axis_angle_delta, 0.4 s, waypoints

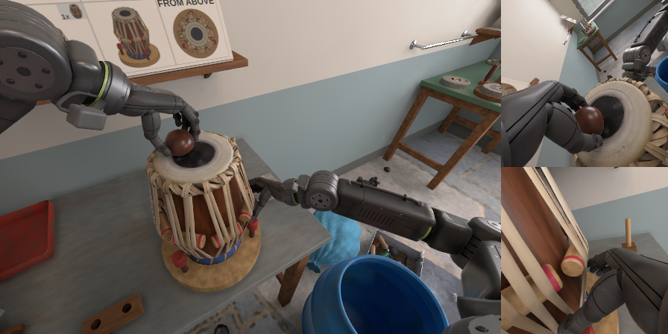R 466 -85 848, -11 81 -57, 99 14 1, 81, tips 13 -11 103, 18 89 104, 3 90 105, -10 90 102, -24 88 85. L 453 26 1072, 7 -12 -99, -50 86 -14, 42, tips 14 -12 105, 18 -66 105, 3 -68 105, -11 -62 102, -23 -62 92. Base. Head -14 43. Camera 133 -21 1291, 71 -18 -68, -24 -97 0

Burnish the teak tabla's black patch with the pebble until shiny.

right position: 0.0 0.0 0.0; rotation: -0.47 0.88 -0.05 0.5; thumb: 0.0 0.0 0.0; index: -0.1 0.0 0.0; middle: 0.0 0.0 0.0; ring: 0.0 0.0 0.0; little: 0.0 -0.1 0.1
left position: 0.3 -0.4 -0.3; rotation: 0.57 -0.02 0.82 0.6; gripper: 2.8; thumb: 0.0 -3.4 -1.0; index: -0.1 1.9 -0.4; middle: 0.1 1.3 -0.3; ring: 0.1 0.5 -0.1; little: 0.0 0.0 0.0
